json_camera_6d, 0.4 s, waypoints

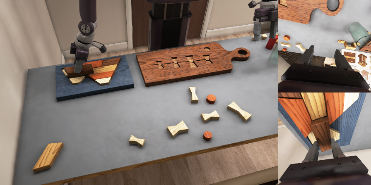R -284 -119 1102, -36 68 64, 21 73 -65, 42. L 554 -246 1061, 10 90 43, 97 -18 15, 68. Base. Camera 828, -1 -66 -75
{"right": {"position": [-0.284, -0.119, 1.102], "rotation": [0.909, 0.097, 0.406, 0.212, 0.729, -0.650], "gripper": 0.042}, "left": {"position": [0.554, -0.246, 1.061], "rotation": [-0.206, -0.402, 0.892, 0.974, -0.175, 0.146], "gripper": 0.068}, "base": [0.000, 0.000, 0.000]}

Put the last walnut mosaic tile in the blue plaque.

{"right": {"position": [-0.285, -0.116, 1.104], "rotation": [0.909, 0.097, 0.405, 0.212, 0.729, -0.650], "gripper": 0.032}, "left": {"position": [0.554, -0.246, 1.062], "rotation": [-0.208, -0.401, 0.892, 0.974, -0.172, 0.150], "gripper": 0.068}, "base": [0.000, 0.001, 0.000]}
